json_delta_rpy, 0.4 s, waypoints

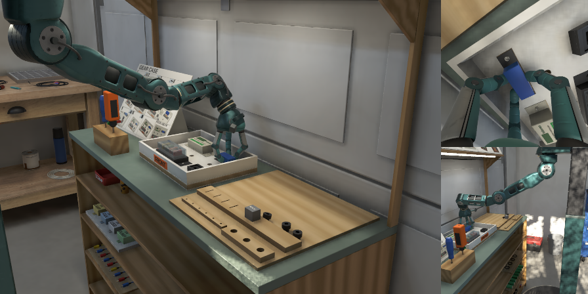R 646 82 883, -5 -2 -100, -50 87 1, 30, tips 0 -19 151, 25 15 152, -18 10 150. Base. Camera -149 -1057 1389, 52 79 -32, 83 -56 -1

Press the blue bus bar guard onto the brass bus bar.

{"arm": {"position": {"x": -0.5, "y": -0.1, "z": -0.7}, "rotation": {"roll": -0.1, "pitch": 0.1, "yaw": 0.1}, "grip": 0.23, "thumb": {"thumb_x": 0.0, "thumb_y": -1.8, "thumb_z": -0.1}, "index": {"index_x": 1.4, "index_y": 0.7, "index_z": 0.1}, "middle": {"middle_x": -1.5, "middle_y": 0.5, "middle_z": 0.0}}, "base": {"forward": -0.1, "left": 0.0, "turn_left": 0.0}}
